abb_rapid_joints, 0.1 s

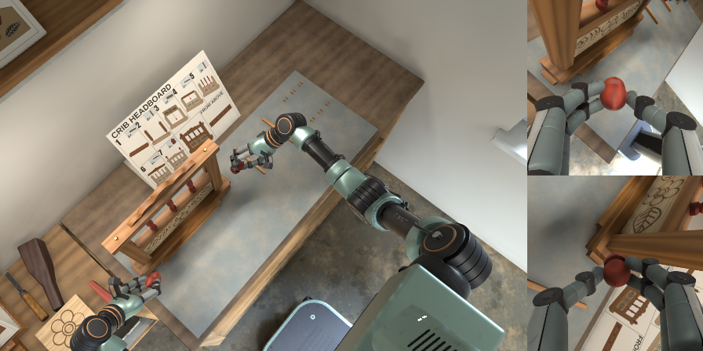R joints 31 16 55 56 -74 -67, 647 -247 165, 34 60 -72, 51 53 68, 22, tips 0 -20 144, 12 19 146, -12 19 146. L joints 24 15 79 56 -94 51, 577 192 233, 14 -65 -75, -71 -59 38, 22, tips 0 20 145, 12 -19 146, -12 -19 146. Torso joints 922. Base. Camera 249 99 1415, 24 -27 -93, -75 -66 0
T_ROB_R: MoveAbsJ [30.6,16.3,55.5,56.3,-73.8,-66.7], vmax, fine, tool0;
T_ROB_R: g_MoveTo 21.8;
T_ROB_R: Set_thumb [0.0,-19.9,144.5];
T_ROB_R: Set_index [11.5,19.2,146.0];
T_ROB_R: Set_middle [-11.5,18.7,146.0];
T_ROB_L: MoveAbsJ [24.4,15.4,79.0,55.7,-93.9,51.0], vmax, fine, tool0;
T_ROB_L: g_MoveTo 22.3;
T_ROB_L: Set_thumb [0.0,20.0,144.9];
T_ROB_L: Set_index [11.5,-19.4,146.3];
T_ROB_L: Set_middle [-11.5,-19.4,146.3];
Set_torso [922.3];
Set_base [0.0,0.0,0.0];

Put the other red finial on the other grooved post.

T_ROB_R: MoveAbsJ [34.5,15.7,54.6,49.2,-73.0,-76.9], vmax, fine, tool0;
T_ROB_R: g_MoveTo 6.8;
T_ROB_R: Set_thumb [0.0,1.2,135.4];
T_ROB_R: Set_index [11.5,0.3,139.0];
T_ROB_R: Set_middle [-11.5,-0.1,139.0];
T_ROB_L: MoveAbsJ [29.9,19.7,82.2,53.8,-103.1,55.1], vmax, fine, tool0;
T_ROB_L: g_MoveTo 7.4;
T_ROB_L: Set_thumb [0.0,-3.4,134.1];
T_ROB_L: Set_index [11.5,-0.6,139.4];
T_ROB_L: Set_middle [-11.5,-0.6,139.4];
Set_base [0.2,0.1,0.0];
